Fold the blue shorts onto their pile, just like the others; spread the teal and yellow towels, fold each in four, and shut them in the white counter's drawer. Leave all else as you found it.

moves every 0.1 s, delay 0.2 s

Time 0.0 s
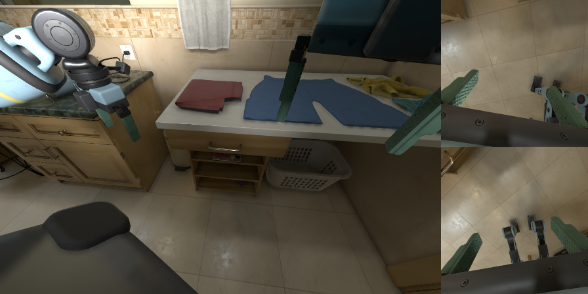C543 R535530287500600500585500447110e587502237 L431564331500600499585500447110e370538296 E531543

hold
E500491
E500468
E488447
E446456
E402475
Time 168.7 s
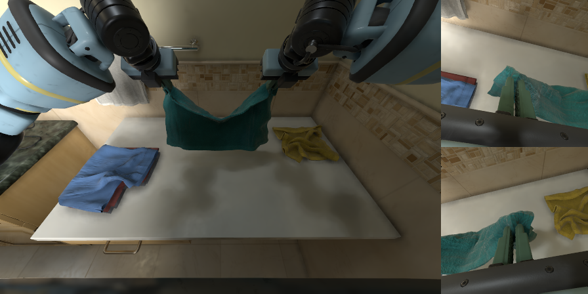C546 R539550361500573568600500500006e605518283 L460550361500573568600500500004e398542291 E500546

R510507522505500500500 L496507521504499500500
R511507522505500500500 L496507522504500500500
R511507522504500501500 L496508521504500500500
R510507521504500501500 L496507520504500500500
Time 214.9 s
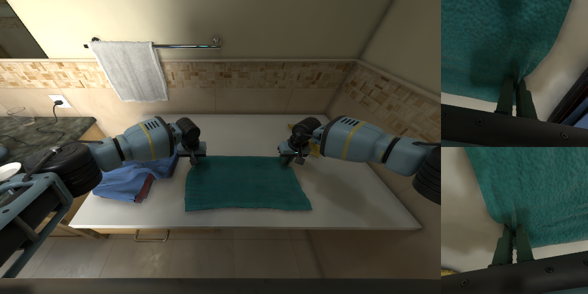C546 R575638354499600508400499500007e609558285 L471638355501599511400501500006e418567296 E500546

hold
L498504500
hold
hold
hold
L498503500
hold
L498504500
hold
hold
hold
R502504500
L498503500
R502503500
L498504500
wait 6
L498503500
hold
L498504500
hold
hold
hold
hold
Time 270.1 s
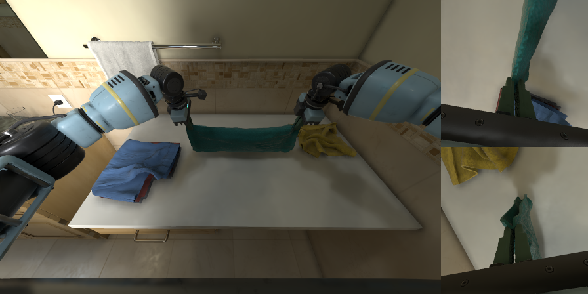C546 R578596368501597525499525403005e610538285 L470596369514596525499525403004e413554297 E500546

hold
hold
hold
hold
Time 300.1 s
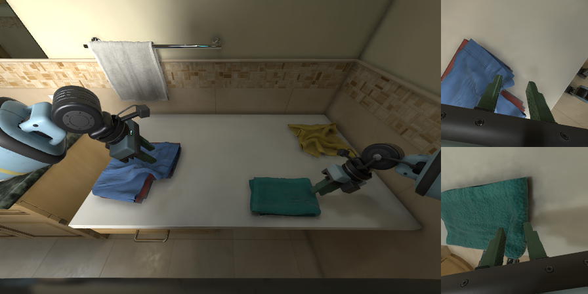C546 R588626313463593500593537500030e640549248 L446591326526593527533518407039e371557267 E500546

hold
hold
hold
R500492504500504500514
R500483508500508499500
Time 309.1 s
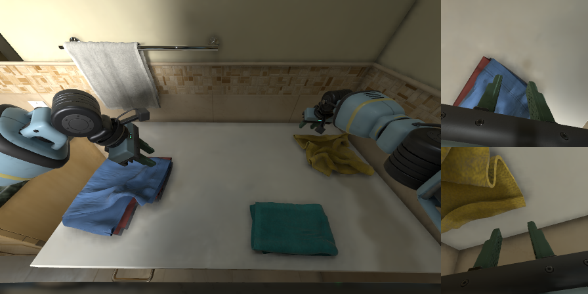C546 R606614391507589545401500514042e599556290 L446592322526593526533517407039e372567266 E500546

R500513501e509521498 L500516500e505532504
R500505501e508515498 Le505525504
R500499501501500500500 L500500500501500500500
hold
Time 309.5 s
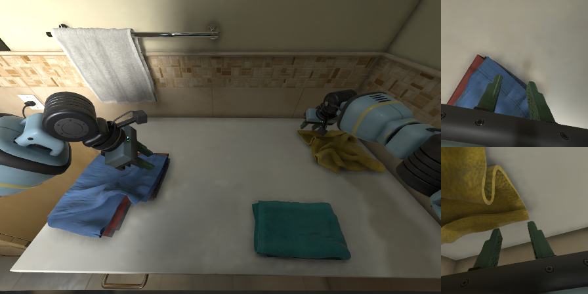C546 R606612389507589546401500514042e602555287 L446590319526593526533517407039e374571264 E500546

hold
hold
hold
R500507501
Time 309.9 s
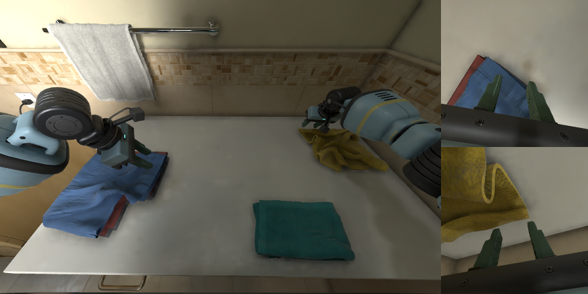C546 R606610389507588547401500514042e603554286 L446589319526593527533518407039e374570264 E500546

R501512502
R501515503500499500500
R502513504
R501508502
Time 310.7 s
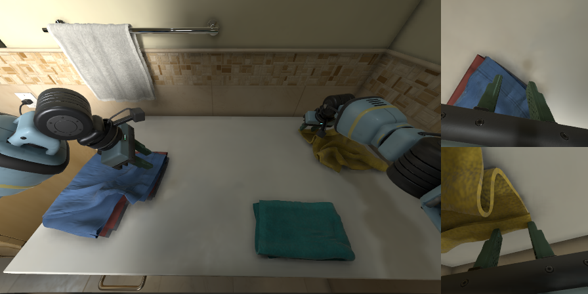C546 R606616390506588547401500514042e598557288 L446589319526593527533518407039e374570264 E500546

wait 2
R500501500
R500502500
R500503500
R500503500
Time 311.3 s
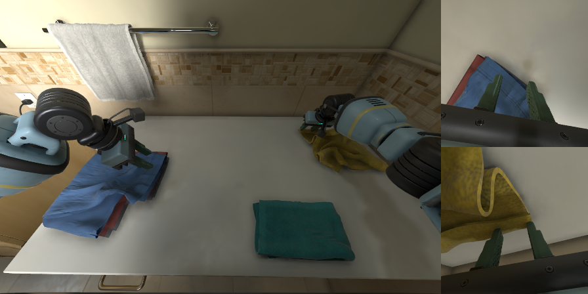C546 R606616390506588547401500514039e598557288 L446589319526593527533518407039e374570264 E500546

R500503500
R500503500
R500503500
R500503500499500500503
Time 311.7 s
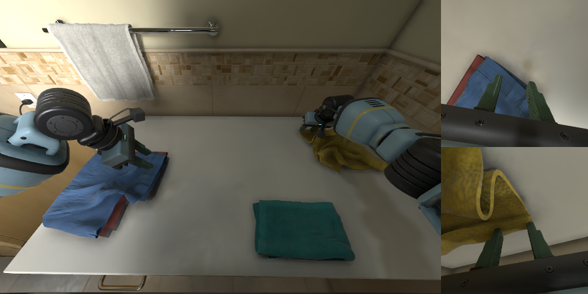C546 R606617390506588547401500514039e598558288 L446589319526593527533518407039e374570264 E500546

R500503500499500500503
R500502500500500500503
R500502500500500500497
hold
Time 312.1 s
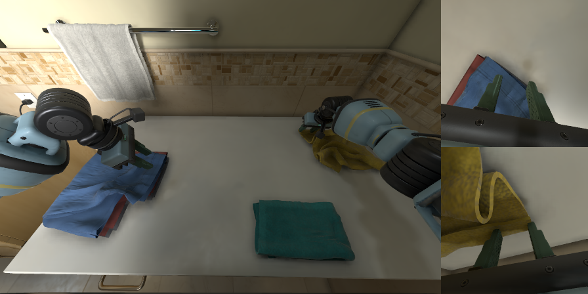C546 R606618390506589546401500514042e597558289 L446589319526593527533518407039e375570264 E500546

R500502500
R500503500
hold
hold
R500502500500500500495
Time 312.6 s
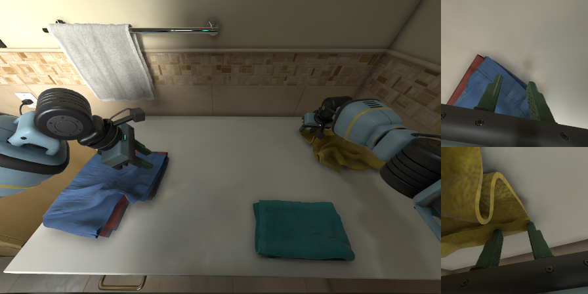C546 R606619390506588546401500513039e596558289 L446589319526593527533518407039e375570264 E500546

R500503500
hold
hold
R500503500500500501493
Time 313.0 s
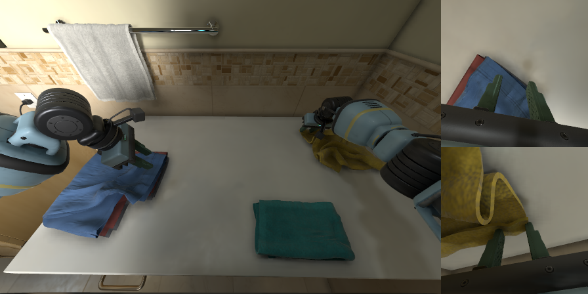C546 R607619390507588547401500514034e597558289 L446589319526593527533518407039e375570264 E500546

hold
hold
hold
R500503499499500500494
hold
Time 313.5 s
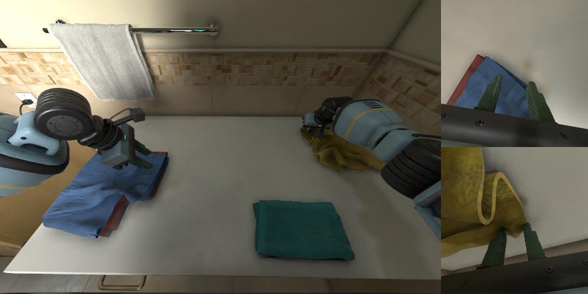C546 R607619390506588547401500514028e597558289 L446589319526593527533518407039e375570264 E500546

R499503500500500500494
hold
R500503499499500500493
hold
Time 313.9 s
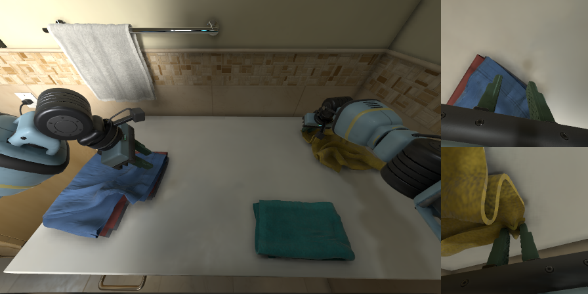C546 R606619390506588547401500514017e597558289 L446589319526593527533518407039e375570264 E500546

R500503500500500500495
hold
R500503500499499500495
R500503500499500500495
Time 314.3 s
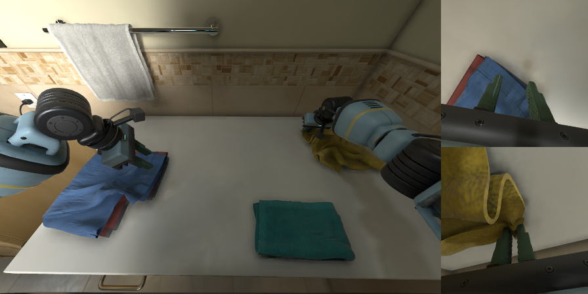C546 R607619390506588547401500514010e597558289 L446589319526593527533518407039e375570264 E500546

hold
hold
hold
hold
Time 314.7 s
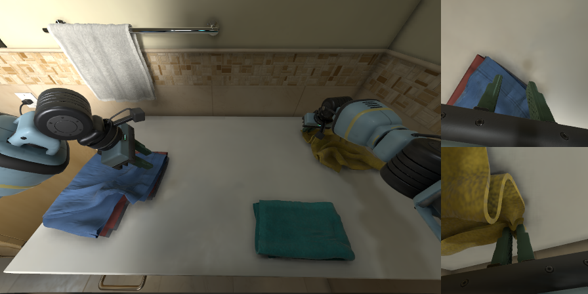C546 R607619390507588546401500514009e597558289 L446589319526593527533518407039e375570264 E500546

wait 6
R500495499499499500500
R499487498499498500500
R497477498499498501500
R496470497498497500500
R494467496497496499500 L500500500
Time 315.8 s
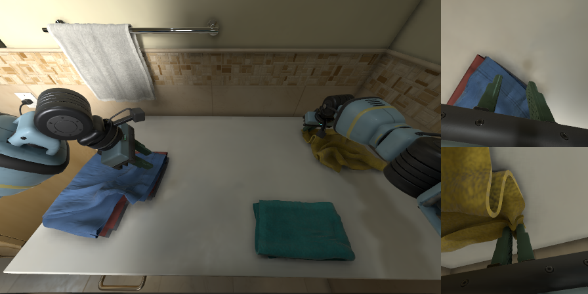C546 R606615390506589546401500512009e599556288 L446589319526593527533518407039e374570264 E500546

R494468495497495499500
R491469494497492498500
R488469493496490497500
R486469492496490497500
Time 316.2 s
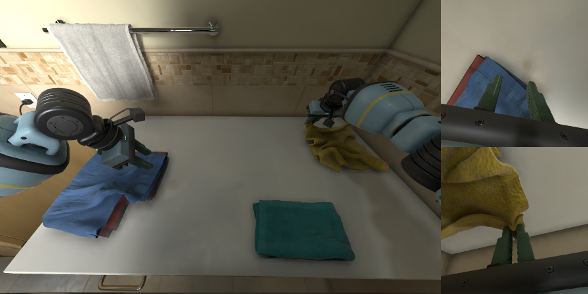C546 R604601388504590543400501505009e602548287 L446589319526593527533518407039e375570264 E500546

R484470492496490497500
R482472491496490496500
R480473490496490496500
R480475489496490497500
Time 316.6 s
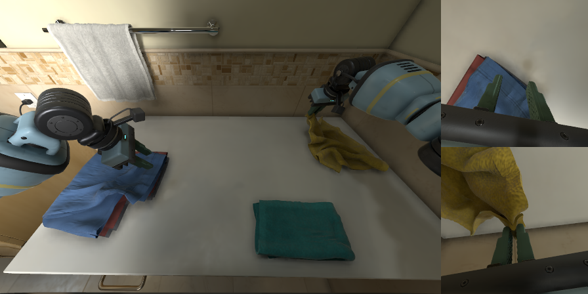C546 R597587385502593538401506490009e602541287 L446589319526593527533518407039e374570264 E500546

R479477489496489497500
R479479489496489496500
R479479489496488495500
R478481488497488495500
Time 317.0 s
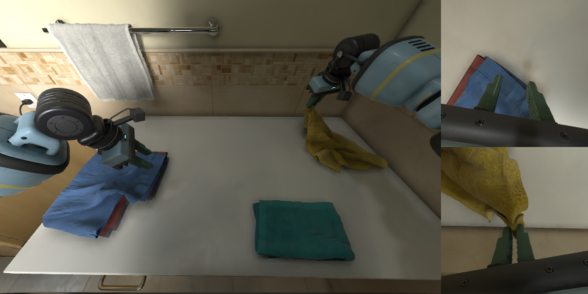C546 R588577380502595533404511474009e601536287 L446589319526593527533518407039e374570264 E500546

R476481487497488495500
R476483486497488495500
R474483485497487495500
R473485485496487495500
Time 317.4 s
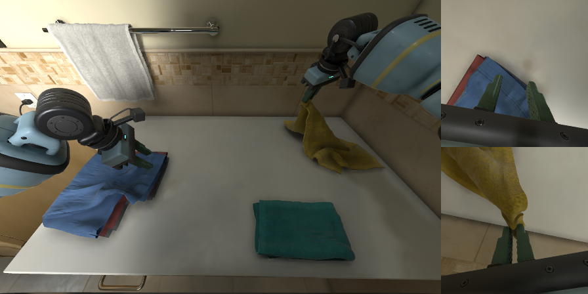C546 R578568374504596529411516457009e600531287 L446589319526593527533518407039e374570264 E500546

R473486485496488495500
R476490487497491496500
R484493491498494497500
R492497496499496499500
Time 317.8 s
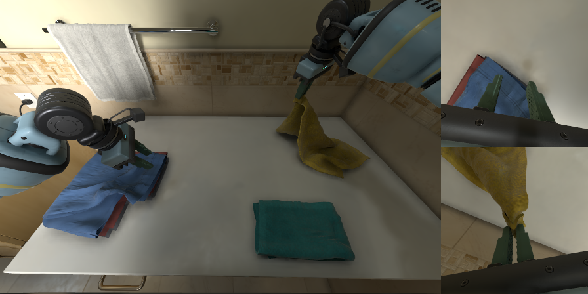C546 R566562368506597525422520441008e597527288 L446589319526593527533518407039e375570264 E500546

hold
hold
R500500500
hold
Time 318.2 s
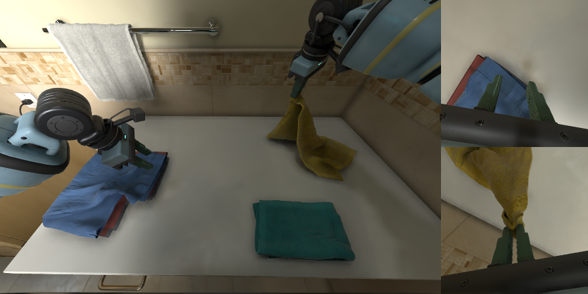C546 R563560366507597524425521438008e596527288 L446589319526593527533518407039e374570264 E500546

hold
hold
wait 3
R495501495499497499500
R489502490499495498500
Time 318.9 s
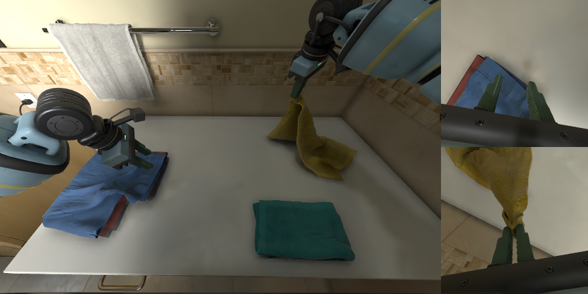C546 R563560366507597524425521438008e596527288 L446589319526593527533518407039e374570264 E500546

R483504486499493497500
R479506482498491496500
R477508481498490496500
R478508481498491497500
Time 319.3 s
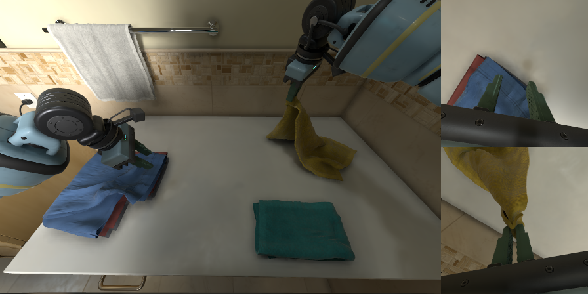C546 R556562361509597523432523430008e596527288 L446589319526593527533518407039e374570264 E500546

R478508481497491497500
R478509481497490496500
R478510482498490496500
R478510482498491496500e494499502
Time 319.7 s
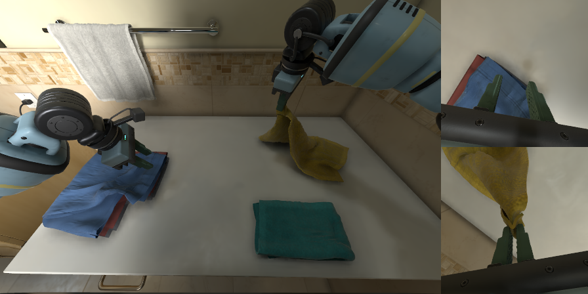C546 R546566352511597521444524420008e595528289 L446589319526593527533518407039e374570264 E500546

R479511482498492497500e493500503
R479512483498493497500e493502503
R479513483498493497500
R479514483499493496500
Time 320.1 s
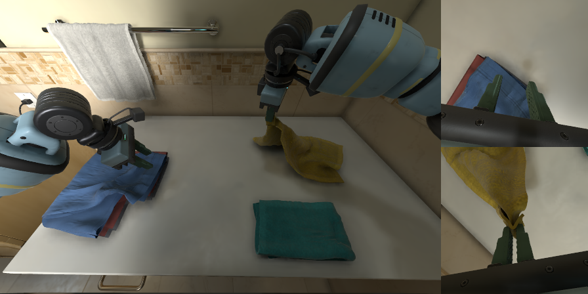C546 R537571345514597520456524414008e592529290 L446589319526593527533518407039e375570264 E500546

R480516483499493496500
R480516484498494497500
R481517484498494497500
R481517484498493497500
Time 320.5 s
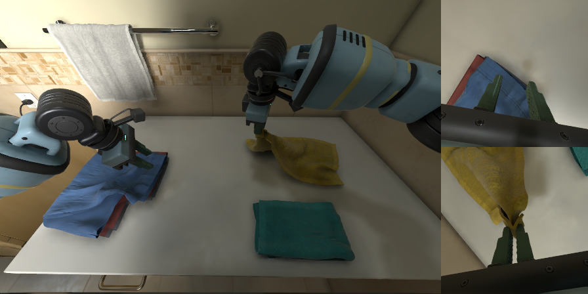C546 R528578337517597520466525409008e587531292 L446589319526593527533518407039e374570264 E500546

R481517484499493497500
R482518484499494497500
R482519484499495497500
R482519485499496496500
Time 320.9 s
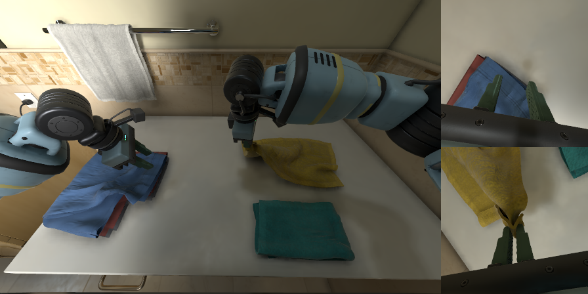C546 R520586330520596520476524406008e582534295 L446589319526593527533518407039e374570264 E500546

R483519485499496496500
R484520485499496497500
R484521485499496497500
R485520486499497496500
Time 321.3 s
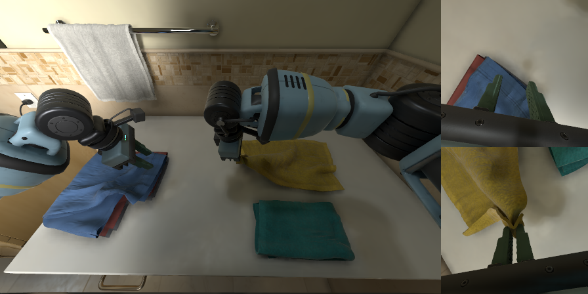C546 R512594324523595520483524405008e574538296 L446589319526593527533518407039e375570264 E500546

R488517489499497497500
R492512492
R496506496500499499500
hold
